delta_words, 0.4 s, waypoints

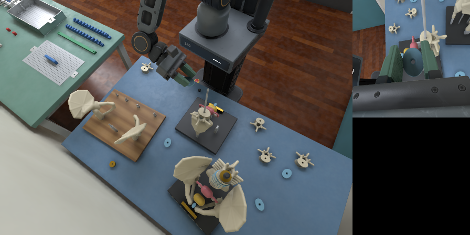R 3 517 378, 73 47 -48, -56 3 -82, 31. Base. Camera 868, -7 91 41, 100 7 0

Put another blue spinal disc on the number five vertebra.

R right 27 up 82 near 49 tipnear 1 tipleft 3 close 31 B500500500
